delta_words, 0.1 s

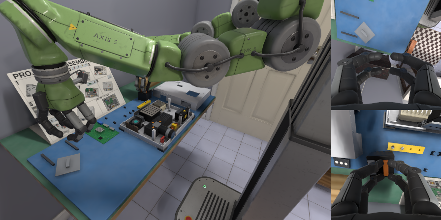R -105 431 897, 0 100 0, -41 0 -91, 6, tips 19 -11 146, 18 11 146, -18 11 146, -18 -11 146. L -217 289 320, 0 100 0, 96 0 -29, 16, tips 18 16 131, 18 -16 131, -18 -16 130, -18 16 130. Base. Camera 506, 3 53 85, 100 -6 0

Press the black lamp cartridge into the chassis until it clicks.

R right 2 up 16 near 2 ccw 2 close 6t500513494i500481491m500481491r500518491 L right 0 tipaway 0 close 1t500500499i500500500m500499500r500500500 B500500500
